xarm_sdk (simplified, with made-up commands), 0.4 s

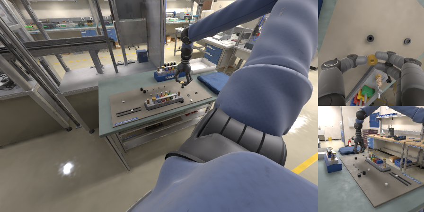R 495 -785 81, 1 -2 -100, -100 -7 0, 16, tips 0 -19 157, 15 19 159, -15 19 160. Base. Head -48 44. Camera 108 -70 586, 48 -53 -70, -74 -67 0
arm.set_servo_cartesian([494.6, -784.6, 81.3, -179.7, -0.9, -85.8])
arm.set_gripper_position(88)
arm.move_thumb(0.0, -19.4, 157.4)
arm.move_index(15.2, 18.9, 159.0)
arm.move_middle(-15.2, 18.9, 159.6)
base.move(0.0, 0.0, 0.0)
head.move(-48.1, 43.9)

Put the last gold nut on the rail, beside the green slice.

arm.set_servo_cartesian([464.2, -690.8, 102.7, -180.4, -0.3, -92.1])
arm.set_gripper_position(6)
arm.move_thumb(0.0, -16.1, 156.0)
arm.move_index(15.2, 16.3, 158.0)
arm.move_middle(-15.2, 15.5, 158.3)
base.move(-0.1, 0.0, 0.0)
head.move(-48.0, 43.9)
